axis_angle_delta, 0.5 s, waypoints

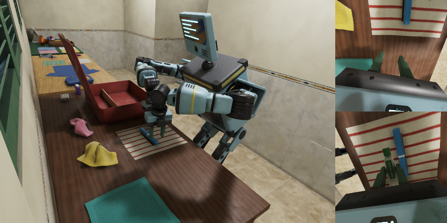R 476 -6 101, -1 15 -99, 100 2 -1, 28. L 571 195 150, -2 -10 -100, -98 18 0, 40. Base. Camera 956 843 654, -50 -74 -45, -85 53 6

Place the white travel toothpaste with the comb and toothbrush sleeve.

right position: 0.4 2.3 -6.8; rotation: 0.67 -0.74 -0.01 0.2; gripper: 2.6
left position: 0.0 0.0 0.0; rotation: 0.65 -0.19 -0.73 0.1
base: 0.0 0.0 0.0
